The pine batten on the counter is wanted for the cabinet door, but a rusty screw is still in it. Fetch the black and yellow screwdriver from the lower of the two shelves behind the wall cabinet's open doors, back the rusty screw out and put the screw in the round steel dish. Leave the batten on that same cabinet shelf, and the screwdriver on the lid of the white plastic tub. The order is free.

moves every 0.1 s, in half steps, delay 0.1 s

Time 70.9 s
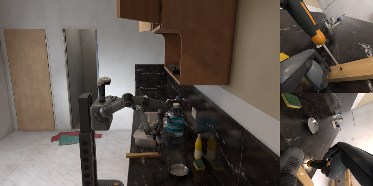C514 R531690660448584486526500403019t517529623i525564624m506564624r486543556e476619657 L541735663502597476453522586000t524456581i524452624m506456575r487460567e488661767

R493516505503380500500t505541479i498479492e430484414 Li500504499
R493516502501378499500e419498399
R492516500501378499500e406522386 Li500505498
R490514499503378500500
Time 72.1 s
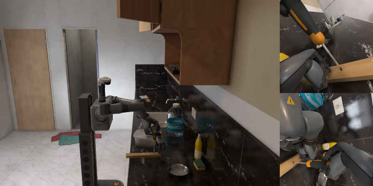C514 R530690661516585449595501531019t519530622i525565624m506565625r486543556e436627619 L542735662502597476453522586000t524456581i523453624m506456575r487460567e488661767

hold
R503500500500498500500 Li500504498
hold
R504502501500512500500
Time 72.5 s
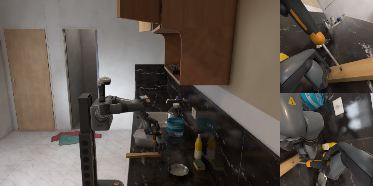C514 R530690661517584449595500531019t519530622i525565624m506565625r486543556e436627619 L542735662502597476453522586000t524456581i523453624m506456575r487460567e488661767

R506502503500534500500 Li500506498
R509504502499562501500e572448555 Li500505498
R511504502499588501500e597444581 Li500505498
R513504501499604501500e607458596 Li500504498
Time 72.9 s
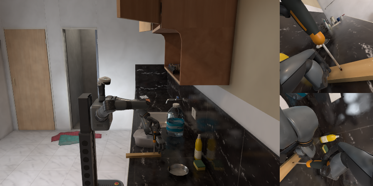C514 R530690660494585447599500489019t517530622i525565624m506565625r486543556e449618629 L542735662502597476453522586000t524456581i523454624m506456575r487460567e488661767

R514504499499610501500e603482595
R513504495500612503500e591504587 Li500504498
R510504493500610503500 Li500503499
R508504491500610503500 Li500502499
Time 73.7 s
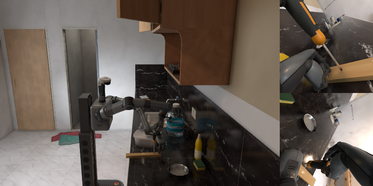C514 R531690660446584501497500400019t516529623i525564624m506565625r486543556e477624654 L542735662502597476453522586000t524456581i523454623m506456575r487460567e488661767

R501514499501522499500e508502512
R503516500503492500500
R504516501503464500500 Li500502499
R502516504503436500500 Li499509496
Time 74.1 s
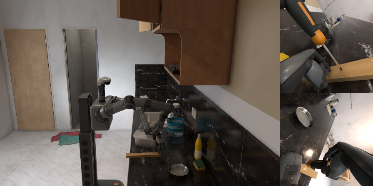C514 R531690660446584505489500401019t517529623i525564624m506565624r486543556e479624658 L541735663502597476453522586000t524456581i524452623m506456575r487460567e488661767

R499516507503406500500 Li499510496
R496518507503388500500 Li499511495
R493518505503382500500t505541479e437476426 Li499509496
R492516503501382501500e427496405
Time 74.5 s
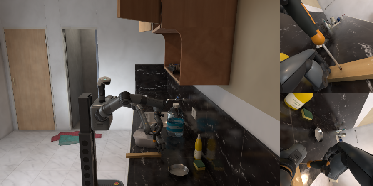C514 R531689661455584470556500417019t520530622i525565624m506564624r486543556e471615654 L541735663502597476453522586000t524456581i523459621m506456575r487460567e488662767

R492518500503380500500e415514392 Li500505497
R491516498503380500500e399534383
R488516495500380500500e383554385
R488516495500392500500e384564404 Li500503499
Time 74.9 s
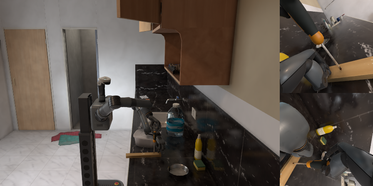C514 R531690661494584447599501489019t519530622i525565624m506565625r486543556e453616633 L541736662502597477453522586000t524456581i523463618m506456575r487460567e488662766

R490514496500416500500
R497512497500452500500
R503506497501490501500 Li500502499
R506502500501508501500
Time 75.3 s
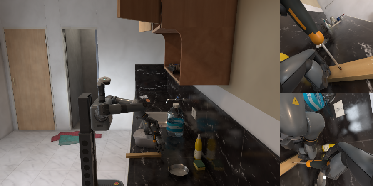C514 R530690661519584450593500536019t519530622i525565624m506565625r486543556e435627618 L541735663502597477453521586000t524457581i523463619m506456575r487460567e488662767

R504502501500506500500 Li500501499
Li500500501
Li500499501
hold
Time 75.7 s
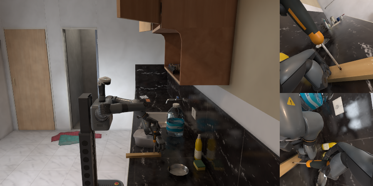C514 R530690661517584449595500531019t519530622i525565624m506565625r486543556e436626619 L541736662502597477453521586000t524457581i523464619m506456575r487460567e488661767

R503502500500512500500 Li500500499
R506502500500534500500 Li500499500
R510502501500562503500 Li500498501
R513502501500588503500e598446582 Li500497502
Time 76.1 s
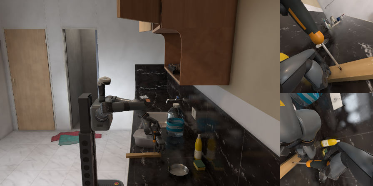C514 R530690661507585447599500514019t518530622i525565624m506565625r486543556e439624622 L541736662502597477453521586000t524457581i523464618m506456575r487460567e488662767

R514504502499604501500
R513504498499610501500
R511504494499610501500
R511504491500610503500 Li500497501
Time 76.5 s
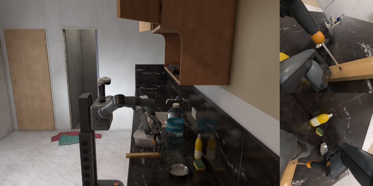C514 R531689661468585457580500440019t518530622i525565624m506565625r486543556e461616639 L541735663502597477453521586000t524457581i523462619m506456575r487460567e488661767

R508504491500610503500 Li500497502
R507504490500610503500
R504504490500598503500e543534539
R502504491502576504500e527512541 Li500496502
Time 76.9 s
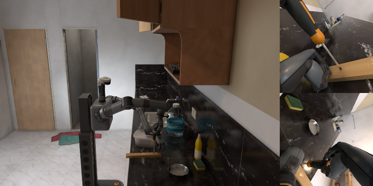C514 R531689660446584498503500400019t517529622i525564624m506565625r486543556e477624654 L541735663502597477453521586000t524457581i523463619m506456575r487460567e488661767

R504506493501548501500e514500532 Li500496502
R504514496t507541479e506500514 Li500495502
R503516500503492500500e499496501
R501516501503466500500e489482498
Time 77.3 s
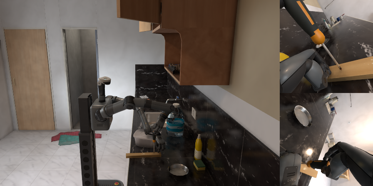C514 R531690660446584508483499401019t516529623i525564624m506565624r486543556e480624658 L541735663502597477453521586000t524457581i523462619m506456575r487460567e488661767

R502516504503434500500
R500516506503404500500
R496516507503388500500e444458454
R493516505503384500500e436478422 Li500497502
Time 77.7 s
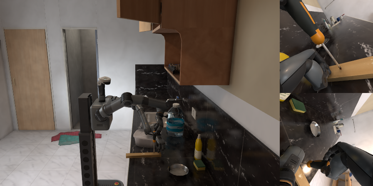C514 R531689661452584475546499411019t519529622i525565624m506564624r486543556e471615654 L541735663502597477453522586000t524456581i523461620m506456575r487460567e488662767

R493516502503380500500t504540480e425494404
R493516499503378500500e413514390 Li500499501
R490516499501378501500e397534384
R490516496501380501500e382552386
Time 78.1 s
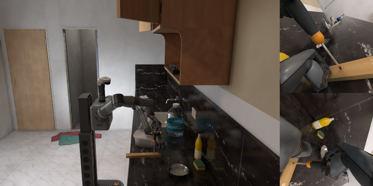C514 R530689661488584447598500478019t519530622i525565624m506565625r486543556e453616633 L541735663502597477453522586000t524456581i523462620m506456575r487460567e488662767

R491514495501394501500e386564403 Li500497501
R493514493501416499500e404564430
R497510494501450499500e440542461
R501504499500490500500e488510492
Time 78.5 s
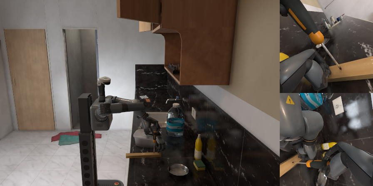C514 R530690661519584450594500534019t519530622i525565624m506565625r486543556e436626620 L541736663502597477453521586000t524456581i523462619m506456575r487460567e488662767

R504502501499510501500
hold
R503502500500500500500 Li500497502
hold
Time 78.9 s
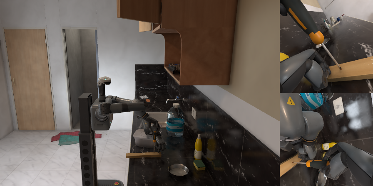C514 R530689661516584449595501531019t519530622i525565624m506565625r486543556e436626619 L541736663502597477453521586000t524456581i523462619m506456575r487460567e488661767

Li500498501
R503502500500512500500
R504502501500534500500
R510502501499560501500
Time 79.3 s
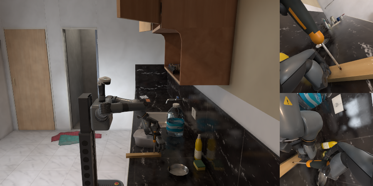C514 R530689661513585448597500524019t519530622i525565624m506565625r486543556e437625620 L541736662502597477453521586000t524456581i523462618m506456575r487460567e488661767

R513502501499588501500 Li500498502
R513502501499604501500e606458597
R514504499499610501500e600478598 Li500499501
R513502495499610501500e590504585 Li500498501
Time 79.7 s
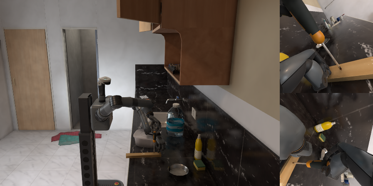C514 R531689661477584451591501459019t518529622i525564624m506565625r486543556e455616635 L541735663502597477453521586000t524457581i523462619m506456575r487460567e488661767

R511504491500610503500e578522569
R509504490500610503500 Li500498501
R507502490499608501500t506541479
R504504490500596503500e540538534
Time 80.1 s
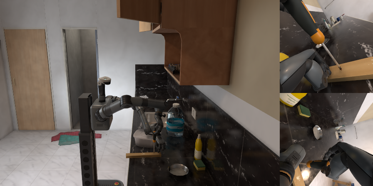C514 R531689660448584484530500405019t517529623i525564624m506565625r486543556e473620650 L541736662502597477453521586000t524457581i523463619m506456575r487460567e488661767

R501504490501576501500e524514536 Li500497502
R501506493500548500500e514502529
R503514497 Li500496502
R503516500503492500500
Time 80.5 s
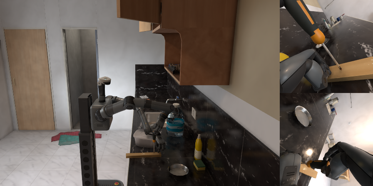C514 R531689660446584509482499402019t517529623i525564624m506565625r486543556e479624658 L541735663502597477453521586000t524457581i523462619m506456575r487460567e488661767

R503516500503464500500
R503516503503434500500e474462495 Li500497502
R499516507503404500500t508542479i498481493e457446485
R495516509503388500500e444454454
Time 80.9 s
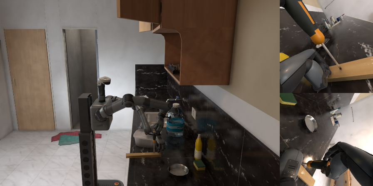C514 R532689660446584491516500401019t517529623i525564624m506564624r486543556e477620658 L541735663502597477453521586000t524457581i523462619m506456575r487460567e488661767

R495516506503382500500e434478421
R494516500503380500500t505541479i498479492e424494406 Li500497501
R491516498503378500500t503540479i498478491e412514389
R490516499503378500500e399534383 Li500496502
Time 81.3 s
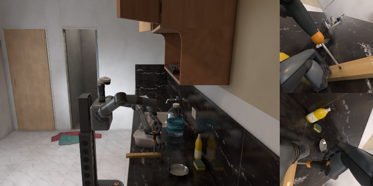C514 R531689661471584454585500447018t520530622i525565624m506565625r486543556e464614645 L541735663502597477453521586000t524457581i523461620m506456575r487460567e488662767

R490516496501378499500e381552385
R490516496500392500500
R491514495500416500500
R498510496500450500500 Li500495502
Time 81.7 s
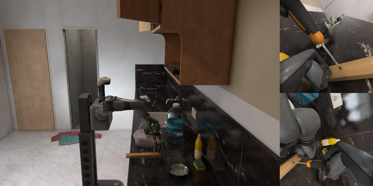C514 R530689661512584448597501524018t520531622i525566624m506565625r486543556e441623623 L541735663502597477453521586000t524457581i523461620m506456575r487460567e488662767

R504504498500490500500
R504502501500508500500
hold
R501502501
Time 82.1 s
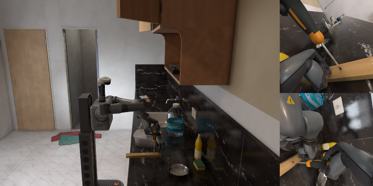C514 R530689661516584449595501531018t520531622i525566624m506565625r486543556e436627619 L541735663502597477453521586000t524456581i523461620m506456575r487460567e488661767

hold
hold
hold
R503502500500500500500 Li500498501
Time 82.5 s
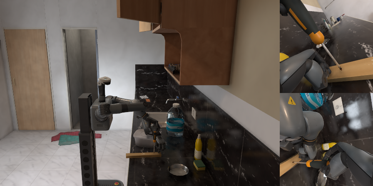C514 R530689661517584449595500532018t520531622i525566624m506565625r486543556e436627619 L541735662502597477453521586000t524456581i523459621m506456575r487460567e488661767

R503502500500512500500
R506502500500534500500 Li500499500
R510502501499562501500e570450554 Li500499500
R514504502500588503500e598444582
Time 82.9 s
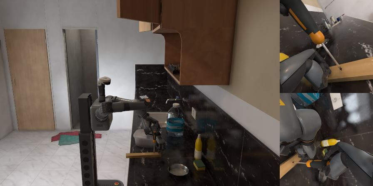C514 R530689660507585447599500514019t519530622i525565624m506565625r486543556e439624621 L541735662502597477453521586000t524456581i523459620m506456575r487460567e488661767

R514504502499604501500e606458595 Li500499501
R513502498499610501500e602482593 Li500499501
R511504494499612501500e590504583
R510504493499610501500e578522572 Li500502499
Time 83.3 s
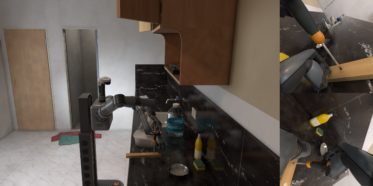C514 R531689661468584457580501441019t518530622i525565624m506565625r486543556e461615640 L541735663502597477453522586000t524456581i523458621m506456575r487460567e488661767

R508504491500610503500 Li500503499
R507504490500610503500
R505504488500598503500e542540534 Li500503499
R501504490501576501500t507540479i498479492e527514536
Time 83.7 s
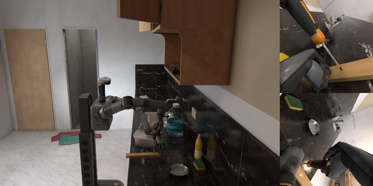C514 R531689660446584494511500401019t517530622i525564624m506565625r486543556e476623652 L542735662502597477453522586000t524456581i523460621m506456575r487460567e488661767

R501506493501548501500e513500531
R503512497501520499500 Li500501499
R503516500501492499500
R501516501503464500500
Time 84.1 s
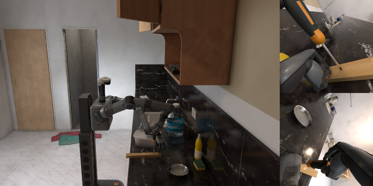C514 R531689660447584509483499402019t517529623i525564624m506565624r486543556e479624658 L541735663502597477453522586000t524457581i523459621m506456575r487460567e488661767

R502516504503434500500t508542479i498481493 Li500502499
R499516507503406500500e458448483
R496516507503388500500e444454457 Li500502499
R493518505503382500500t504540479i498479492e436478422 Li500503499
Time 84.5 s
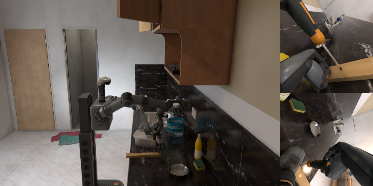C514 R531689661452584475546500411018t520530623i525565624m506564624r486543556e471615654 L541735663502597476453522586000t524456581i523459621m506456575r487460567e488662767

R493516502503380500500e425494404
R492516500503378500500e413514390 Li500504498
R490516499500378500500e397534384
R487516496500380500500e382552386
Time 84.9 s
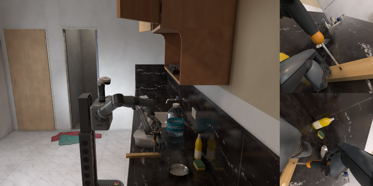C514 R531689661488584447598500478018t520531622i525566624m506565625r486543556e453616633 L541735663502597477453522586000t524457581i523460620m506456575r487460567e488662767

R488514495500394500500 Li500502499
R491514495501416499500
R497510497500450500500
R501504499501490501500
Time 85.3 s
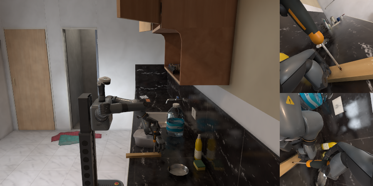C514 R530689660519584450593500536018t520531622i525566624m506565625r486543556e434627618 L541735662502597477453522586000t524457581i523461620m506456575r487460567e488662767

R504502501501508501500
R504502504499506501500
R501502501
Li500501500
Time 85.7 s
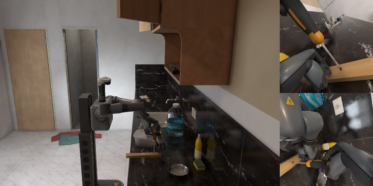C514 R530689661516584449595501531018t520531622i525566624m506565625r486543556e436626619 L541735662502597477453522586000t524457581i523461620m506456575r487460567e488661767

Li500500499
Li500499500
L501510501
L501508501
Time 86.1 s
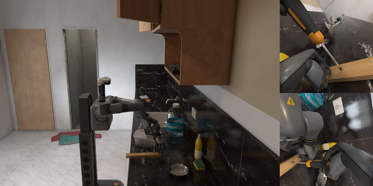C514 R530689661516584449595501531018t520531622i525566624m506565625r486543556e436626619 L541735662502597477453522586000t524456581i523460620m506456575r487460567e488661767

Li500501500
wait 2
R504502501500522500500
R506502503500550500500
R510502504499578501500e585442570
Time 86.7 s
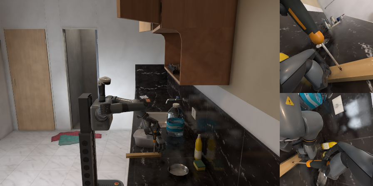C514 R530689661510585448598500520018t519530622i525565624m506565625r486543556e442623623 L541735662502597477453521586000t524456581i523461620m506456575r487460567e488661767

R513502501499598501500e603448592
R513502498499608501500e605470596
R511502497500610503500e596494588
R511504494500610503500e584514577
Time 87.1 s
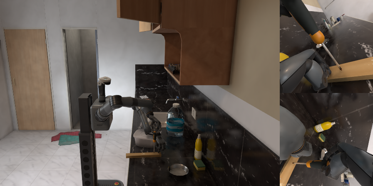C514 R531689661472584454586500449019t518530622i525565624m506565625r486543556e463616642 L541735662502597477453521586000t524456581i523460620m506456575r487460567e488661767

R510504493499608501500e572530563
R507502490499608501500e561542548
R505504488500606503500t506540480e551546536 Li500499500
R504504490502586504500e534528534
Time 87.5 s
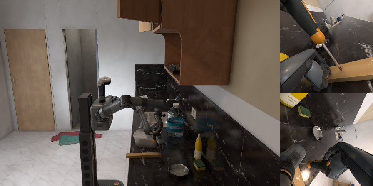C514 R531689660449584483531500405019t518530622i525565624m506565625r486543556e474621651 L541735662502597477453521586000t524456581i523461620m506456575r487460567e488661767

R501504493501562501500e520506535
R500510497501534499500t507541478i498480492 Li500499501
R501514499501508499500 Li500500501
R501516499503478500500e494486503 Li500501500
